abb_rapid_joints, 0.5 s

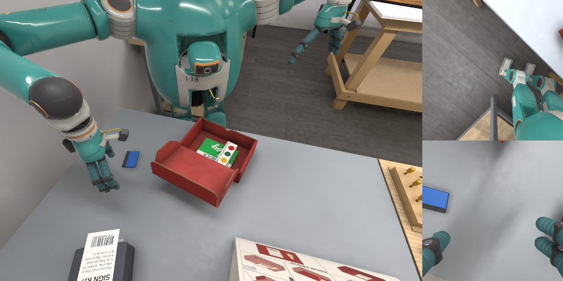R joints 70 82 -58 111 92 -86 41, 425 -326 153, 1 1 -100, 100 7 1, 90, tips 0 -54 146, 12 53 146, -12 53 147. L joints 94 114 -59 137 -58 95 -31, 249 334 305, -1 0 -100, 18 -98 -1, 126, tips 0 88 137, 12 -88 138, -12 -87 138. Torso joints 478. Base. Camera 748 -143 607, -61 18 -78, 25 97 2
T_ROB_R: MoveAbsJ [69.9,81.5,-58.0,110.8,92.1,-86.4,41.5], vmax, fine, tool0;
T_ROB_R: g_MoveTo 90.0;
T_ROB_R: Set_thumb [0.0,-54.1,145.7];
T_ROB_R: Set_index [11.5,52.9,146.5];
T_ROB_R: Set_middle [-11.5,53.0,146.5];
T_ROB_L: MoveAbsJ [93.8,113.7,-58.9,137.4,-58.0,94.7,-30.9], vmax, fine, tool0;
T_ROB_L: g_MoveTo 126.1;
T_ROB_L: Set_thumb [0.0,88.5,137.2];
T_ROB_L: Set_index [11.5,-87.6,138.2];
T_ROB_L: Set_middle [-11.5,-87.1,138.2];
Set_torso [478.5];
Set_base [0.0,0.0,0.0];

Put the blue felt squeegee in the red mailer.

T_ROB_R: MoveAbsJ [69.8,81.5,-58.0,110.7,92.1,-86.4,41.4], vmax, fine, tool0;
T_ROB_R: g_MoveTo 90.1;
T_ROB_R: Set_thumb [0.0,-54.3,145.7];
T_ROB_R: Set_index [11.5,53.3,146.4];
T_ROB_R: Set_middle [-11.5,53.3,146.5];
T_ROB_L: MoveAbsJ [93.8,113.6,-58.9,137.4,-58.0,94.7,-30.8], vmax, fine, tool0;
T_ROB_L: Set_thumb [0.0,88.4,137.2];
T_ROB_L: Set_index [11.5,-88.3,137.8];
T_ROB_L: Set_middle [-11.5,-87.1,138.7];
Set_base [-8.1,68.5,-9.8];
